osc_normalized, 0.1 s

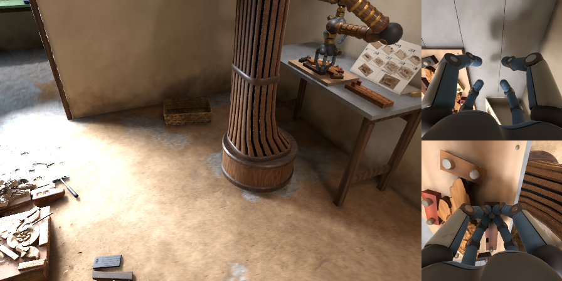R 371 -91 62, 0 0 -100, -72 70 0, 11, tips 0 -15 179, 16 0 179, 0 16 179, -15 0 179. L 687 193 142, 0 0 -100, 70 71 0, 67, tips 0 43 179, 43 0 179, 0 -44 179, -44 0 179. Base. Camera -1059 -1568 808, 31 75 -58, 93 -37 1

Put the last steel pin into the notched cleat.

[-0.001, 0.000, -0.006, 0.000, 0.000, 0.000, 1.00, 0.000, -0.013, 0.006, 0.022, 0.000, 0.012, 0.000, 0.022, 0.012, -0.023, 0.000, 0.013, 0.000, 0.000, 0.000, 0.000, 0.000, 0.000, 0.31, 0.000, 0.000, 0.000, 0.000, 0.000, 0.000, 0.000, 0.000, 0.000, 0.000, 0.000, 0.000, 0.000, 0.000, 0.000]
